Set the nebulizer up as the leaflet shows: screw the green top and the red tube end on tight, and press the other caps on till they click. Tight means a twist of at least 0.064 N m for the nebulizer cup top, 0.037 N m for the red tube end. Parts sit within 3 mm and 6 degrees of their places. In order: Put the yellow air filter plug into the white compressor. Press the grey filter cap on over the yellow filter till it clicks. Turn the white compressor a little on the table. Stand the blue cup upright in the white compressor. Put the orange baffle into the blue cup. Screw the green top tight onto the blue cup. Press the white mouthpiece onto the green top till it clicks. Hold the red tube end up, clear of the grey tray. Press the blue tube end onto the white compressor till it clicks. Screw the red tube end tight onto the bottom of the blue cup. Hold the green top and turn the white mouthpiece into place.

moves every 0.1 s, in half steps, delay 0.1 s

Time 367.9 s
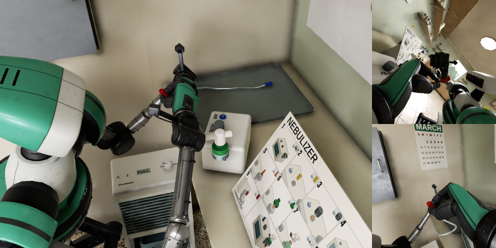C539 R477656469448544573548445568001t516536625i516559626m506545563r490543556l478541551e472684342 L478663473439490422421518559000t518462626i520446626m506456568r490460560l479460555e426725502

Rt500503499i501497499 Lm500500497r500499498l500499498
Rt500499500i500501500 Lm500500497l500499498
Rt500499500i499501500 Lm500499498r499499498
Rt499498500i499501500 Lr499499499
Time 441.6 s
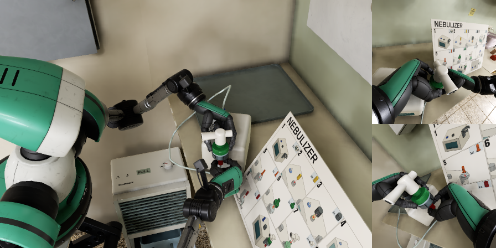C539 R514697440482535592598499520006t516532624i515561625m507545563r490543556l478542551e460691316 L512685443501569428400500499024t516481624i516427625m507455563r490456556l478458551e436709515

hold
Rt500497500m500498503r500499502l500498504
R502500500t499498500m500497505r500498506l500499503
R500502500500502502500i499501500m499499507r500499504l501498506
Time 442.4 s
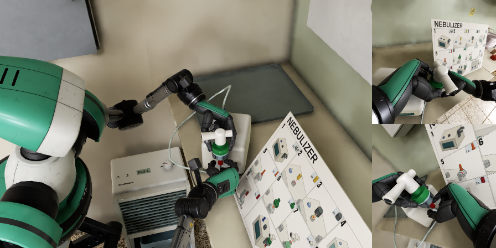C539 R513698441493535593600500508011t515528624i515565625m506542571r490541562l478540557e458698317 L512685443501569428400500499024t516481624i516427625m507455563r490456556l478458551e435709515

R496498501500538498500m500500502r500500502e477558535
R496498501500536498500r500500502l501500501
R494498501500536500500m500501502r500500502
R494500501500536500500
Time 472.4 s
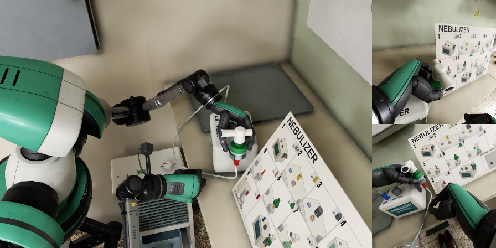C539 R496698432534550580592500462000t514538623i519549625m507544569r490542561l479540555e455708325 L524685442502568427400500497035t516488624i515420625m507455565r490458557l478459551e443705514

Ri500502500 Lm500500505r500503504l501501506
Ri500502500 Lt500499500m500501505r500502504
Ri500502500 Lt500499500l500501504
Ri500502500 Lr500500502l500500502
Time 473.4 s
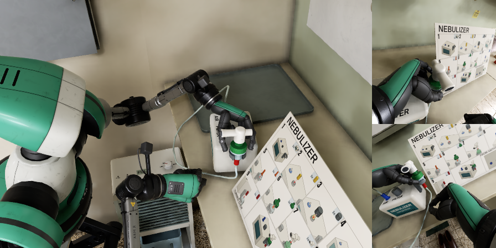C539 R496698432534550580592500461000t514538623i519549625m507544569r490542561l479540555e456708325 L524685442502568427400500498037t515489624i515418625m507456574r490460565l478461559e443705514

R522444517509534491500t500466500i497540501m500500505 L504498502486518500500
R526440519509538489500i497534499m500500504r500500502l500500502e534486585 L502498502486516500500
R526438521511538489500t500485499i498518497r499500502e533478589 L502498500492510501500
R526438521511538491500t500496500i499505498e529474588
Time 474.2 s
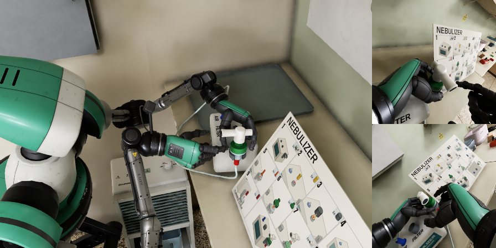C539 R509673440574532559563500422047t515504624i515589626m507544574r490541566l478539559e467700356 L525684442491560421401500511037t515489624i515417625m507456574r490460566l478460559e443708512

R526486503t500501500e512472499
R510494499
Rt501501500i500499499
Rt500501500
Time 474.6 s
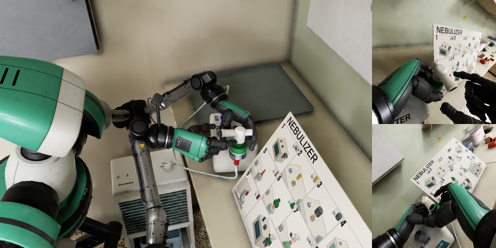C539 R514671440576531557560500420046t515505624i515588626m507544574r490540566l479539560e470694358 L525684442491560421401500510037t515489624i515417625m507456574r490460566l478460559e443708512

hold
hold
R514500502
R528500501500498500500
R532500502500496500500
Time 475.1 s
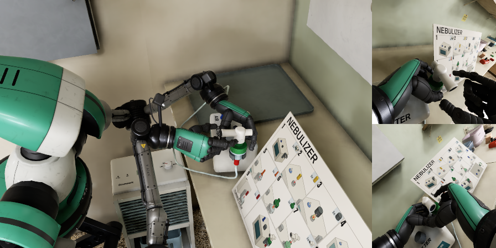C539 R516671440576531557560500420045t515506624i515587625m507544574r490540566l479539560e470694358 L525684442492560421401500510037t515489624i515417625m507456574r490460566l478460559e443708512

R528500499500494500500
R517498492500492500500
R506498485500490500500
R500500482500486500500e499504458
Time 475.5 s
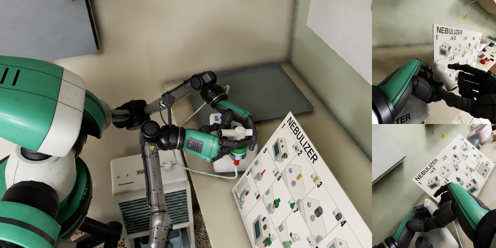C539 R520671440573531561564500423045t515506624i515587625m507544574r490540566l479539560e470694355 L525684442491560421401500510037t515489624i515417625m507456574r490460566l478460559e443708512

R502502480500482500500e496504449
R505500478500476498500e493506443
R507500479500472500500e488510436
R511500479500470500500e486508434
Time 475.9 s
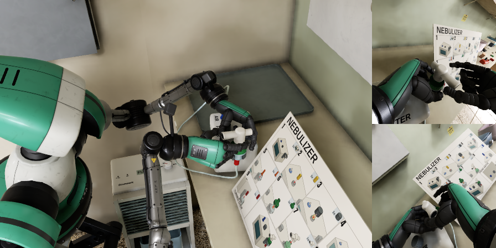C539 R521671436563531571575500433045t515506624i515587625m507544574r490540566l479539560e469695345 L525684442491560421401500510037t515489624i515417625m507456574r490460566l478460559e443708512

R512500481500466500500e482504431
R516502484500464500500e480502431
R518500484500462500500e480496435
R520500486500462500500e481492441
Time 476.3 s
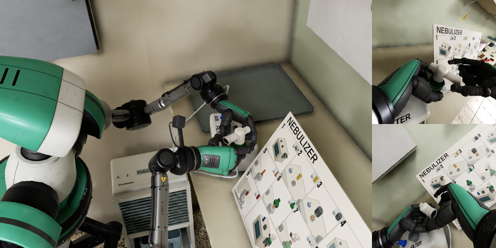C539 R523671433547531582587500450045t515506624i515587625m507544574r490540566l479539560e465696332 L525684442492560421401500510037t515489624i515417625m507456574r490460566l478460559e443708512

R520500488500464500500e484488450
R519500490502468500500t500501500e489484460
R517500492502474500500
R511500495500484500500
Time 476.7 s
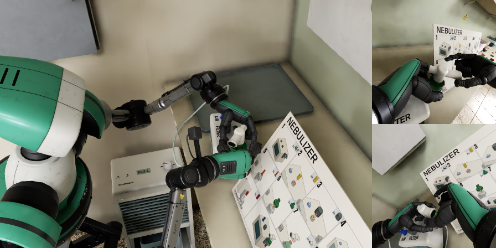C539 R526671431523531592597500476045t515506624i515587625m507544574r490540566l479539560e462694322 L525684442491560421401500510037t515489624i515417625m507456574r490460566l478460559e443708512

hold
hold
hold
R506500497500496500500
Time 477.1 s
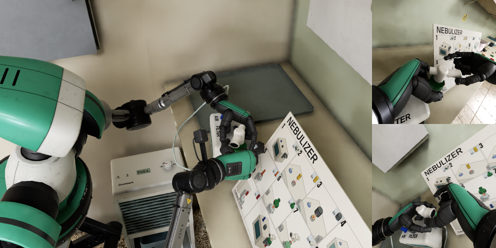C539 R527671431518531593598500481045t515506624i515587625m507544574r490540566l479539560e462692319 L525684442491560421401500510037t515489624i515417625m507456574r490460566l478460559e443708512

R513500494500490500500
R519500494500484500500
R519500496500480502500
R518500498500480502500
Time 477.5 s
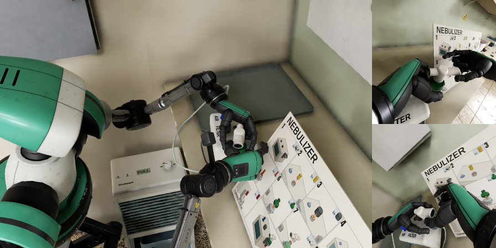C539 R529671430512531594599500487045t515506624i515587625m507544574r490540566l479539560e462691318 L525684442492560421401500510037t515489624i515417625m507456574r490460566l478460559e443708512

R518500498500482500500
R514500500500486498500
R510498499500490500500
R498498498
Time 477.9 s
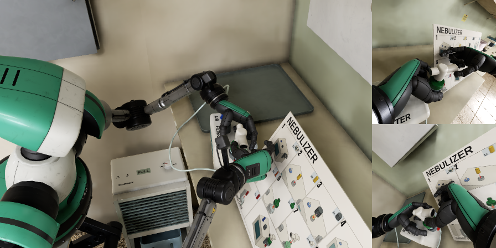C539 R532671430500531595600500500045t515506624i515587625m507544574r490540566l479539560e463686317 L525684442492560421401500510037t515489624i515417625m507456574r490460566l478460559e443708512

R490498499
R490500499
hold
hold
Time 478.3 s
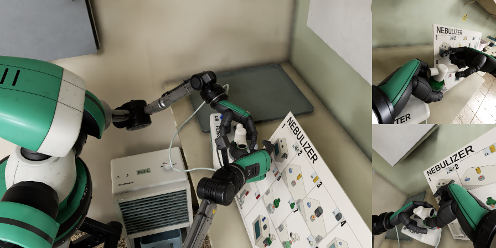C539 R531671430498531595600500502044t515506624i515587625m507544574r490540566l479539560e463686316 L525684442491560421401500510037t515489624i515417625m507456574r490460566l478460559e443708512

hold
R486500498502502500500 L500498502499500506500
R474500499e492504487 L500498502499500510500
R466500498500504500500 L502496500501500512500
R466498500500504498500 L502496500501500510500t500497500i500503500
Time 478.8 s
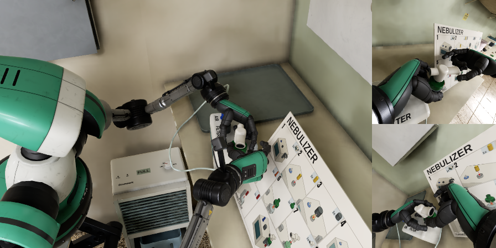C539 R529671430499531595600501501044t515506624i515587625m507544574r490540566l479539560e462687315 L525684442490560420401497510037t515489624i515417625m507456574r490460566l478460559e444707512

R468500500500504500500 L500498500501500506500t500495500i500505500
R472502501500502500500 L500500500500500502500t500495500i500505500
R484500500 L498504500499500496500t500496500i500505500
R494498501 L496506501499500490500t500496500i500505500
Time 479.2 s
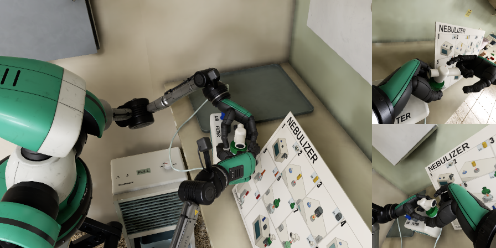C539 R522672429502531595600500498044t515506624i515587625m507544574r490540566l479539560e460689313 L525684442486559421401491510031t515485624i515422625m507456574r490460566l478460559e446706512

R498498500500500500500 L496508501499500488500i500505500
L496508500501500488500t500496500i500499500
R500500500 L498506500t500495499i500506499
Lt501481496i502519496m500500498r500499498l501500498
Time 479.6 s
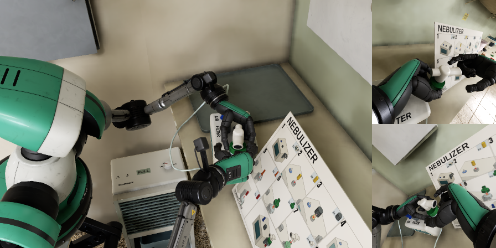C539 R522672429502531595600500498044t515506624i515587625m507544574r490540566l479539560e459689313 L525685442491560421401499510027t515483624i515425625m507456574r490460566l478460559e443708512

Lt502470491i504532490m500500497r500500497
Lt503467490i505534489m500500497r500500497l501500497
Lt503465489i506535488m500500497r500500497
Li505534488m500500497r500500497l500500498
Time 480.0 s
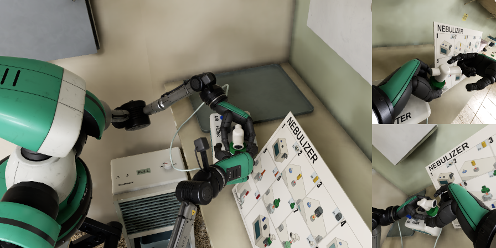C539 R522672429502531595600500498044t515506624i515587625m507544574r490540566l479539560e459689313 L525685442492560421401500510024t515480624i514427625m507456571r490460564l479460558e442708512

Lm500500497r500500497l500500498
R498498500500502500500 Lm500500497r500500497l500500498
R486498502500508500500 L500502500
R473498503500514500500 L500504498t502464488m500500497r500499497l500499498
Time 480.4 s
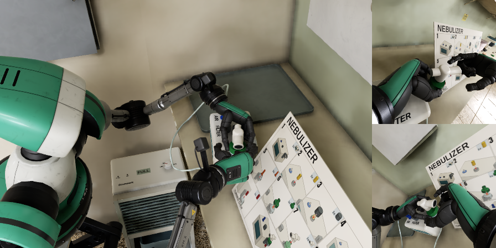C539 R522672429502531595600500498044t515506624i515587625m507544574r490540566l479539560e459689313 L525685443492560421401500510024t516481624i514428625m507456567r491460560l479460554e442708512

R473498503500518500500
R479498503500520500500
R485498504500520500500 Lm500499498r499499499l500499498
R485500506500520500500i499497501 L500504500500500500500
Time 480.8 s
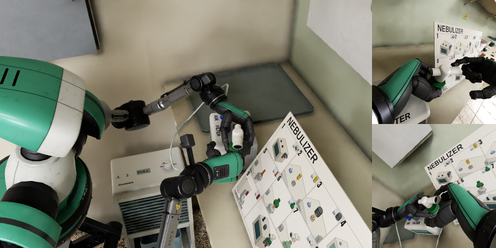C539 R518671430512531594599500488045t515506624i515589625m507544574r490540566l479539560e459693315 L525685443492560421401500510024t515481624i515428625m507456565r491459558l479459553e442708512

R483500506500520500500i499495501e507508521
R483500508500520500500i499494501 Lr500499499
R483498508498520500500i500493501
R483500510498520500500i500492500 L500504498
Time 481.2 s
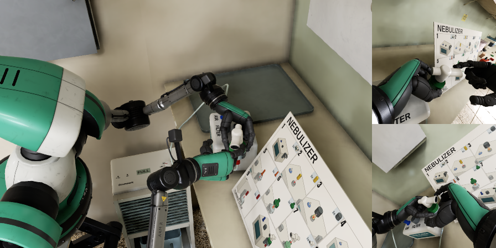C539 R515671431525530592596500473046t515506624i515591625m507544574r490540566l479539560e460696320 L525685443492560421401500511024t515481624i515428625m507455563r490459557l478459551e442708512

R482500512500520500500i500492500
R484500512500522500500
R484500512500522500500i500494500
R486500512500518500500i500494500
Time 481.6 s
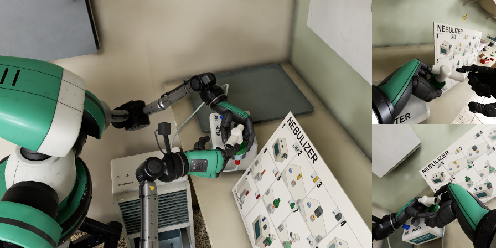C539 R512671433540530586591500458044t515507624i515588625m507544574r490540566l479539560e463697327 L525685443492560421401500511024t515481624i515428625m507455563r490458556l478458551e442708512

R491500509500512500500
R495500505i500494500
hold
R498500502i501494500
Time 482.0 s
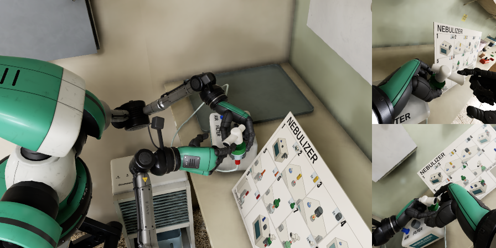C539 R511671434548530582586500449044t515506624i515588625m507544574r490540566l479539560e465698333 L525685443492560421401500511024t515481624i515428625m507455563r490458556l478458551e442708512

hold
hold
R493500507498504502500e507492511
R489500511498510502500e511492526
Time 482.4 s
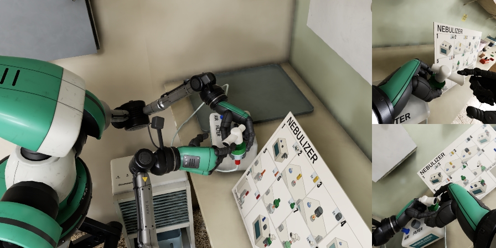C539 R511671434548530582586500449044t515506624i515587625m507544574r490540566l479539560e465698333 L525685443492560421401500511024t515481624i515428625m507455563r490458556l478458551e442708512

R488500515498514500500e514494536
R488502517500516500500e511498540
R488502517500514500500
R488500517500514500500i499494500
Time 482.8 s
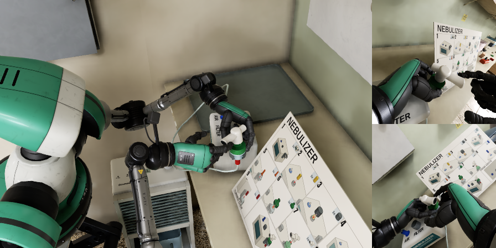C539 R509671436556530577581500441044t515506624i516587625m507544574r490540566l479539560e467697339 L525685443492560421401500511024t514481624i515428625m507455563r490458556l478458551e442708512

R490502517498512500500
R490502517498508500500 Lt505465488r500499500
R490500517498506502500i500494501
R492500515500506502500
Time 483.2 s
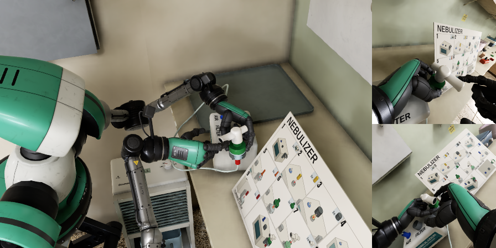C539 R508671439562530572576500435044t515506624i515588625m507544574r490540566l479539560e468696346 L524685443492560421401500511024t514481624i515428625m507455563r490458556l478458551e442708512

R494502515500508500500
R494502515498506500500i500493500
R494502515
R497502512
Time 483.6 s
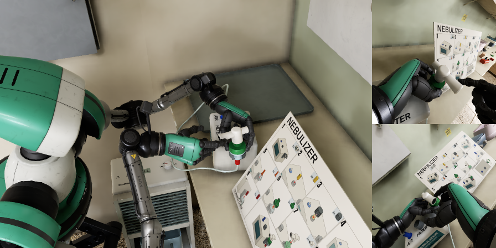C539 R507671441566530569572500430044t515506624i515588626m507544574r490540566l479539560e469696352 L524685443492560421401500511024t515481624i515428625m507455563r490457556l478458551e442708512

R497502508
Ri501494500
hold
hold
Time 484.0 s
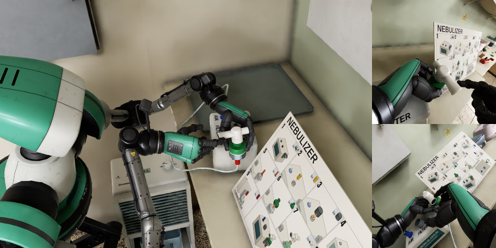C539 R506671442567530568572500430043t515507624i515587626m507544574r490540566l479539560e469696353 L524685443492560421401500511024t515481624i515428625m507455563r490457556l478458551e442708512

R499502508
R497502512i500495500
R496502516
R496502514
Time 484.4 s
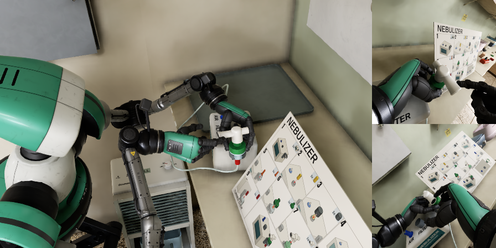C539 R506671443567530568572500430044t515507624i515587626m507544574r490540566l479539560e469696354 L524685443492560421401500511024t515481624i515428625m507455563r490457556l478458551e442708512

R499502510
hold
R502502498e503494494
R503502488e502496482
